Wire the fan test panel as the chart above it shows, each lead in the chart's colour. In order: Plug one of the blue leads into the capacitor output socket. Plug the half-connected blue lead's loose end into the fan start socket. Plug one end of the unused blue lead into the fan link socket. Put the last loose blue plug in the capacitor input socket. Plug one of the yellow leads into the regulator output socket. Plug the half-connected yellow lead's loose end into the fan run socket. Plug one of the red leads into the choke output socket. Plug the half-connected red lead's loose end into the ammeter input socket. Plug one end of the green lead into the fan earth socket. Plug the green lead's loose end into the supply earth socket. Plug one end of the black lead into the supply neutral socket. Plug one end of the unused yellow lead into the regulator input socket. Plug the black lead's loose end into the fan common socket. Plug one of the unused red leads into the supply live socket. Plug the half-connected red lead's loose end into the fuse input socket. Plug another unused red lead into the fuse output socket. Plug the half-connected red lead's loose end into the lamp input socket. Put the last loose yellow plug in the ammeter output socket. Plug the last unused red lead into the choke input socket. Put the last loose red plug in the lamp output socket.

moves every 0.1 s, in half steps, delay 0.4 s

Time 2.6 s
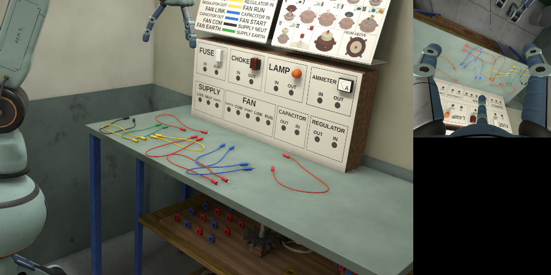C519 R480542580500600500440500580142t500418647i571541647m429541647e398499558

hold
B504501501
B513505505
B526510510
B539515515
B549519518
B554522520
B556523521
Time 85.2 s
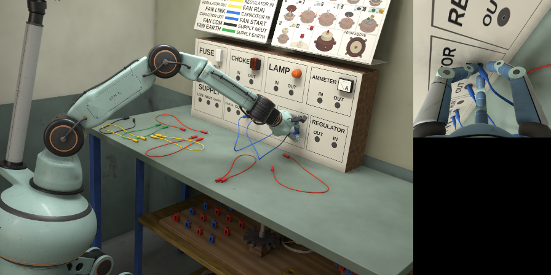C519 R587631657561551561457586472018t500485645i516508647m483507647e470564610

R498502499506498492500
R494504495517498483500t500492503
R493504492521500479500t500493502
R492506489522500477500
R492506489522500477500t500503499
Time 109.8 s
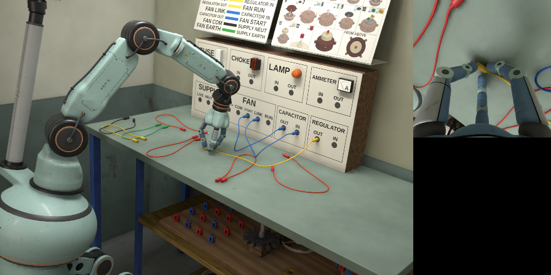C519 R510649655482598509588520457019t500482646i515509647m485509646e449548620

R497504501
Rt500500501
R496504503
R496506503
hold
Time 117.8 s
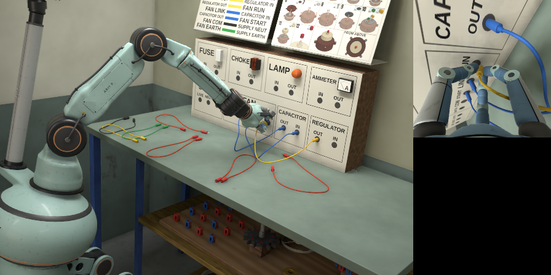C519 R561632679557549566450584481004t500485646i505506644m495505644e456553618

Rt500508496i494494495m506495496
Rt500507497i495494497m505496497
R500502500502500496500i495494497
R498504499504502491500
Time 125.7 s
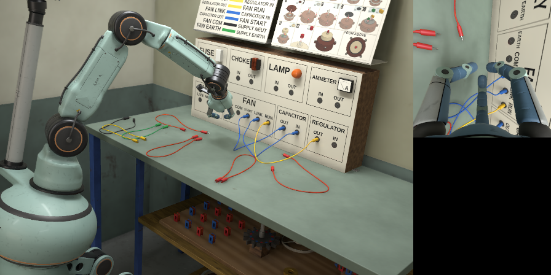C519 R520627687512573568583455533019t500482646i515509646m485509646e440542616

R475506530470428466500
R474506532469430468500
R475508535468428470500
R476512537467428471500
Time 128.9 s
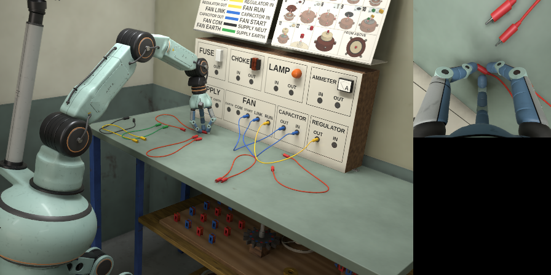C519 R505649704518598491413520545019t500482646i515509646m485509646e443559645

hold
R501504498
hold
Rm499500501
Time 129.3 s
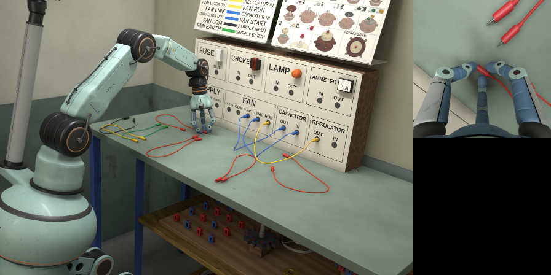C519 R505650704518598491413520545020t500481647i515509646m485509646e443559645

Ri501500501
Rm498500501
Rt500501499
Ri502501501
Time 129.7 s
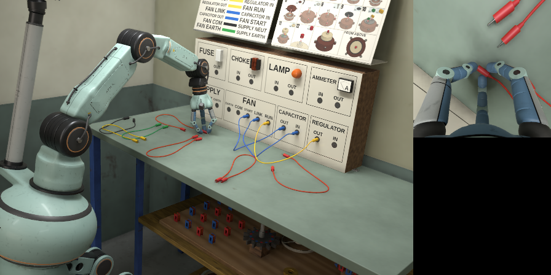C519 R505650704518598491413520545019t500482647i515509646m485509646e443559645

hold
R502502501
R502496501m498499501
R500490500i502501501
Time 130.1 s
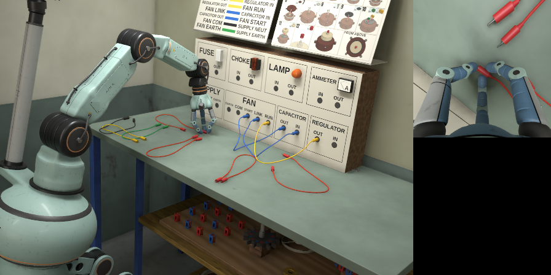C519 R505650704518598491413520545019t500482647i515509646m485509646e443559645

R500482500t500499500i501500500
R497476505i500500499m501501499
R488476525
R481478540i499500500
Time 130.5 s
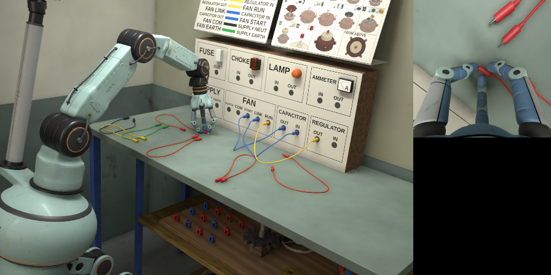C519 R506649704518598491413520545020t500483646i516509647m484509647e443559645

R486488529
hold
hold
hold
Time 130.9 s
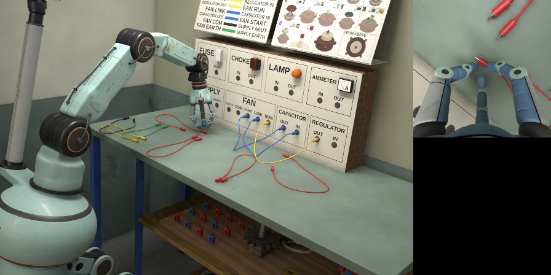C519 R504644707518598491413520545021t500482646i516509646m484509646e442559645

R504510486
R506518472499502502500
R507518475
R505516485500502500500
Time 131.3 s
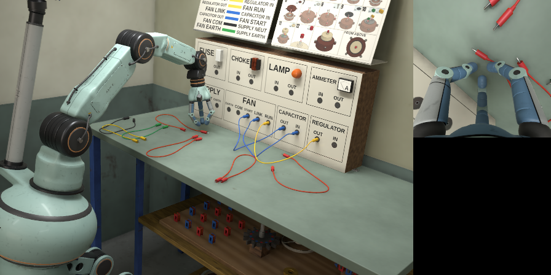C519 R503643710518598491413520545020t500482646i516509647m484509646e442560647

R501516494500502500500
R501514498
R500510500
R500506500
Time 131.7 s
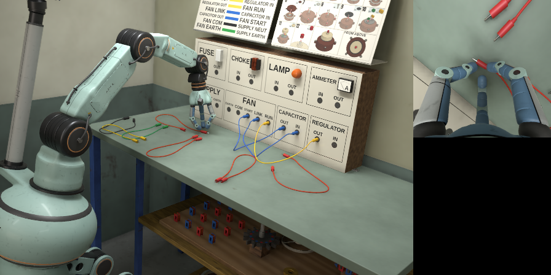C519 R504646705517598491414520546020t500482646i515509647m484509646e443559645

hold
R500502500t500500501
hold
hold
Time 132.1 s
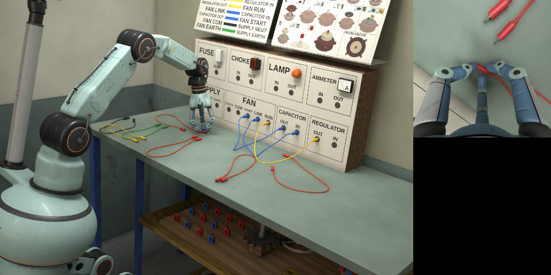C519 R504649705517598490414520547020t500482646i515509647m484509646e443559645

R501502498
R503504499
R503504499
R504506497
R504506497
R503504499
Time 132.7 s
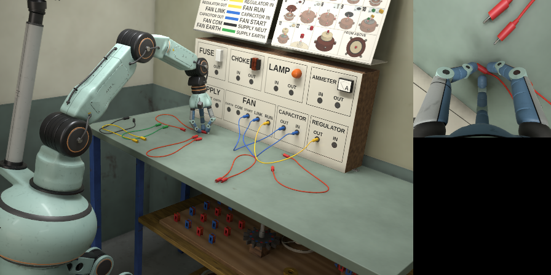C519 R504649705517598490414520547020t500482647i515509647m484509646e443559645

R503504499
hold
R502504501
Ri501499500
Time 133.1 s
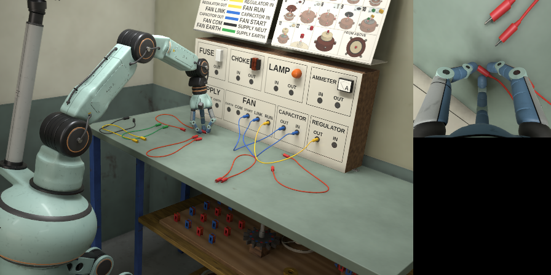C519 R505650704517598490414520547020t500482647i515509647m484509646e443560645

Rt500500499
Ri502500501m500500501
hold
hold
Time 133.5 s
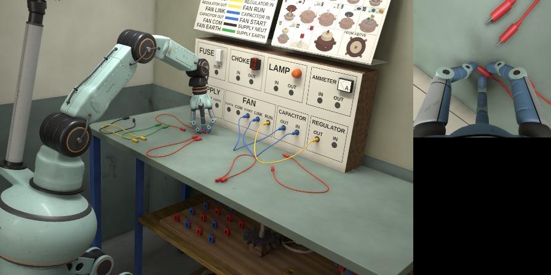C519 R505650704517598490414520547020t500482647i515509646m485509646e444560645

Rm499500501
hold
R501498498m498500501
R501490498
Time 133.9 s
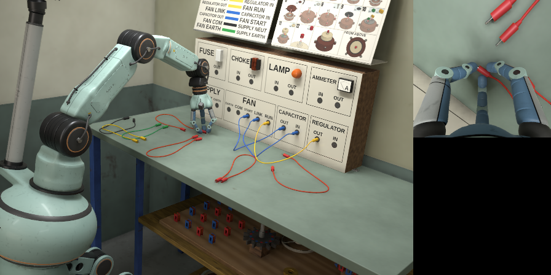C519 R505650704517598491414519547019t500482646i515509646m485509646e444560645

R500482500
R498478504i499500500
R492478523m500500499
R485478542
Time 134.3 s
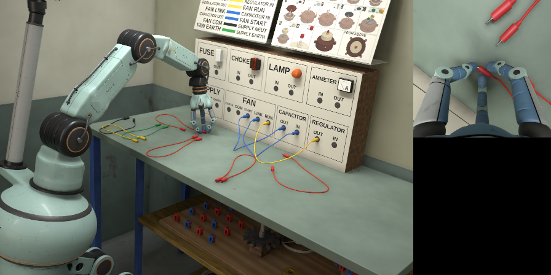C519 R505649704517598490414519547020t500482646i516509647m484509647e444560645

R487486533
R494494513
hold
hold
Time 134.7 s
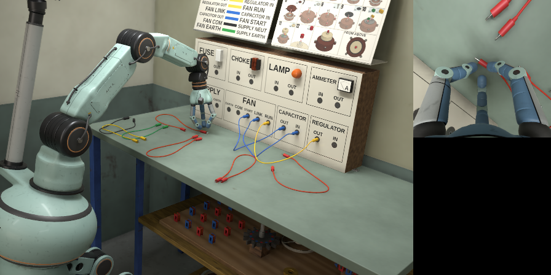C519 R504645707517598490414520547020t500482646i516509647m484509647e443559645

R502508486500502500500
R504516473500504500500
R504518473500506500500
R502516486
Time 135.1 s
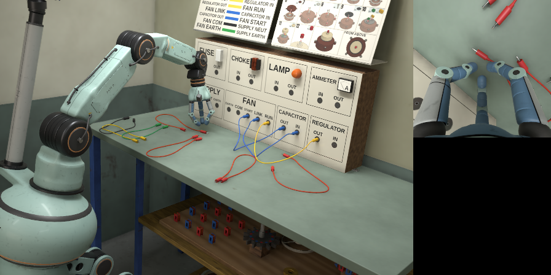C519 R503643710517598490414520547020t500482646i515509647m484509646e442561648

R501516494500502500500
R499514497
R500510500
R500506500
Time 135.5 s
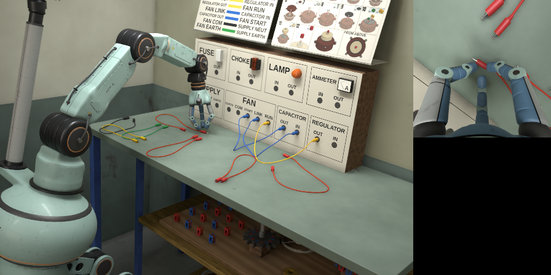C519 R503646706517598490415520550020t500482646i515509647m484509646e442559646

R500504500
Rt500500501
hold
hold
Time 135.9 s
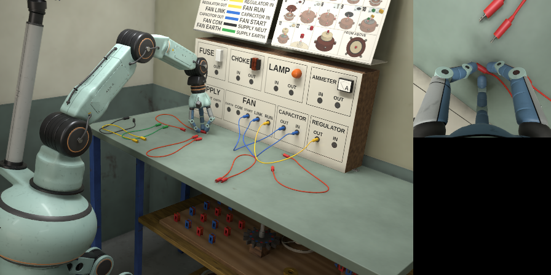C519 R503649705517598490416520550020t500482646i515509647m484509646e443560646

R503502499
hold
R504504497
R504504497
R504506497
R503506499t500499501
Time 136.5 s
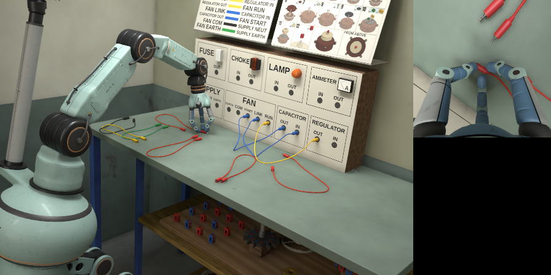C519 R504649705517598490416520550020t500483647i515509647m484509646e443560646

hold
R500506500
Rt500499500
hold
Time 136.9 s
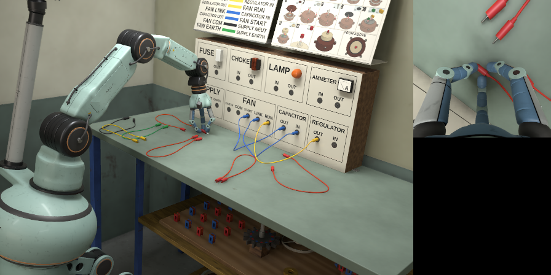C519 R504649705517598490416520550020t500483647i515509647m484509646e443560646

Rt500498500
hold
Ri495497500m504498501
R503506499497500496500
R503506499497500492500i495497500m505498500
R503506499498500495500i495497500m505497500
Rt500502500i496498498m504498498
R503508499t500507498i491495495m509495495
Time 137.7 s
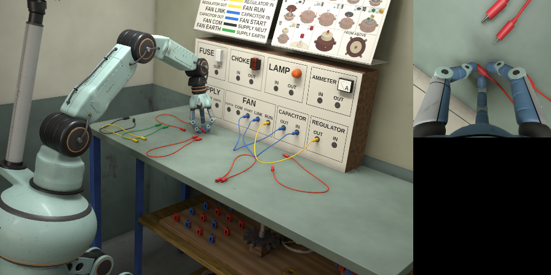C519 R504649705517598490416520550019t500482646i515508647m485509647e443560646

Rt500508497i491495494m510495494
R501502498i490495494m510495494
R501498498t500507496i489494493m511494493
R500490500t500508496i488494493m512494493
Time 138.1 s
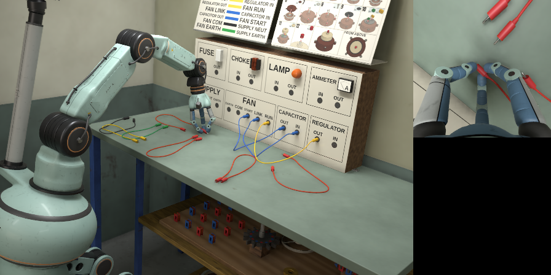C519 R505649704521597489416524550014t500481646i511506648m488506648e443560646

R500480500t500508496i487494492m513494493
R500476500i486494492m514494493
R500476500i485494491m514494492
R500484500m514495492
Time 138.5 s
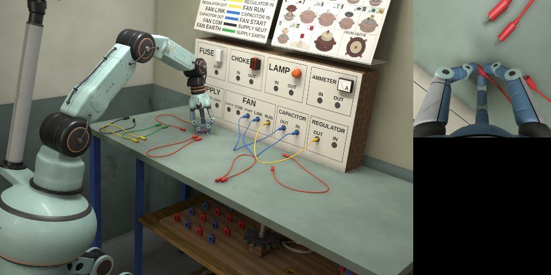C519 R505649704521597488416524550011t500484645i510505646m489506646e443559646

R500494500i485495492
hold
hold
R494482489496498498500t500506498i484495491m515495492
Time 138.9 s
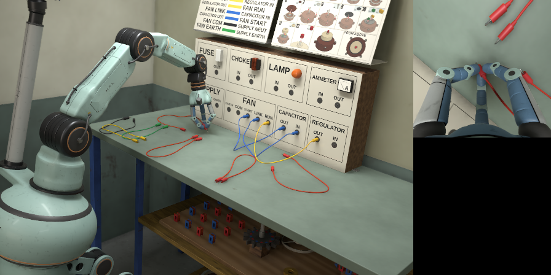C519 R505645704521597488416524550007t500487644i510504646m490504645e442558645

R490462478492490494500
R499438469483472481500m516495491
R512426466472456469500t500506497i483495490
R520424467466446464500m516495491
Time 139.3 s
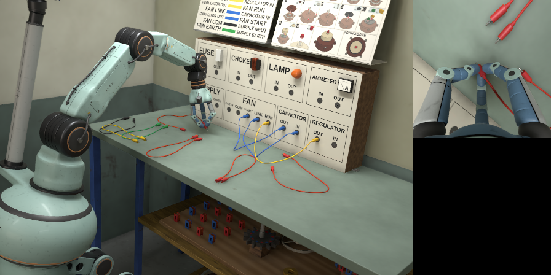C519 R505644704521597488416524549007t500487644i510504646m490504645e442558645

R526430472461442462500
R531438477460440459500
R533444482461440460500
R534444483461440460500
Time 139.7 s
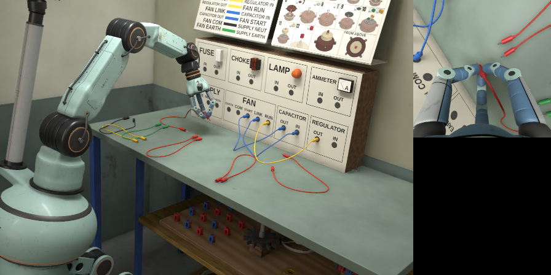C519 R506630697540590481413543523007t500487644i509504646m490505645e436551640

R536448484461440460500
R543450485461440460500i483495490m517496490
R546448486463440461500
R550450492465442462500t500505498
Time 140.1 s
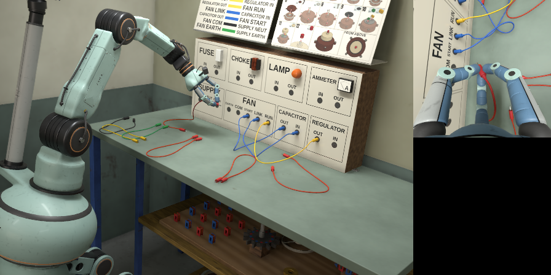C519 R514616692572568484431566470007t500487644i509504646m490505646e429543633

R556454498467446462500i482495490m517495491
R562462509468450465500
R562474518473458472500t500507496i484492490m515492491
R552488522484472482500
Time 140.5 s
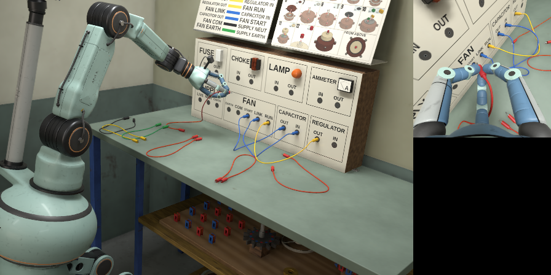C519 R524604690591542505474566429007t500487644i509504646m490505645e424537623

R536496521492486489500m516492491
R517498515497494496500t500507497i484492491
hold
R500498500501500498500
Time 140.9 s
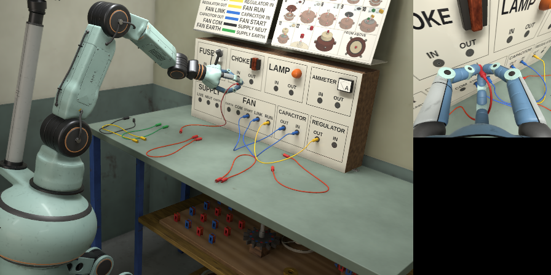C519 R536597693592525530514549414007t500488644i509504646m489505645e426537620

hold
hold
R506500505503496499500
R512500512503492499500
